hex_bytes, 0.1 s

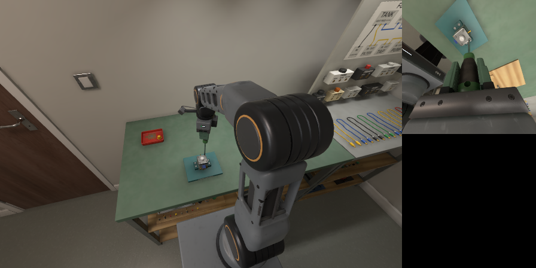R 17 478 449, 0 100 -1, 18 1 98, 31. Base. Head -15 47. Camera 714, 0 73 68, 100 0 0

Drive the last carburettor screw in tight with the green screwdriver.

8027FC7FB8017FF522BF0800800800800800
